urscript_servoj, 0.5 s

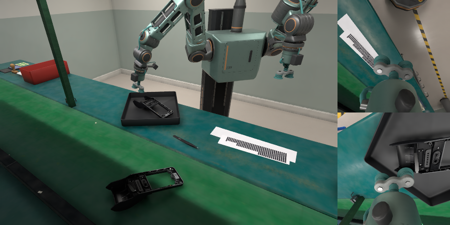R joints 146 11 -76 131 -21 -19 -14, 182 -593 98, -14 -19 -97, 74 63 -24, 40. L joints 140 -10 53 73 59 -60 -7, 527 -37 234, 0 0 -100, 0 100 0, 40. Torso joints 508. Camera 1169 -626 519, -85 17 -50, 21 98 -2
servoj([2.5454, 0.1854, -1.3351, 2.2924, -0.3578, -0.3386, -0.2454]) # right
rq_move(0) # right
servoj([2.4451, -0.1802, 0.9205, 1.2740, 1.0341, -1.0500, -0.1170]) # left
rq_move(0) # left
set_torso([0.508])

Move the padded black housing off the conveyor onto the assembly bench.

servoj([2.4755, 0.0954, -1.1727, 2.1814, -0.3745, -0.2035, -0.2365]) # right
servoj([2.4449, -0.1790, 0.9223, 1.2762, 1.0339, -1.0474, -0.1155]) # left
